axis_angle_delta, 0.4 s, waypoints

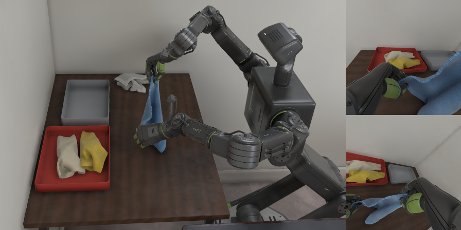R 494 -57 1100, 3 2 -100, 78 -63 1, 0, tips 16 48 121, 23 59 125, 4 58 124, -13 54 122, -28 55 109. L 537 48 925, 9 -67 -74, -99 -14 1, 0, tips 18 -45 122, 26 -57 125, 4 -53 123, -12 -52 122, -28 -53 109. Base. Camera 633 1393 1935, -12 -82 -56, -99 11 6

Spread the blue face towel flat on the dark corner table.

right position: 0.3 -0.3 -0.4; rotation: 0.19 -0.11 0.98 5.3; thumb: 0.3 2.3 -1.3; index: -0.3 -1.8 -0.7; middle: 0.0 -0.8 -0.3; ring: 0.0 0.1 0.0; little: 0.0 0.0 0.0
left position: 1.4 2.3 1.9; rotation: 0.62 0.02 -0.78 10.0; thumb: 0.1 -2.6 -1.5; index: -0.6 1.9 -0.8; middle: 0.1 0.3 -0.2; ring: 0.0 0.0 0.0; little: 0.0 -0.1 0.0
base: 0.0 0.0 0.0
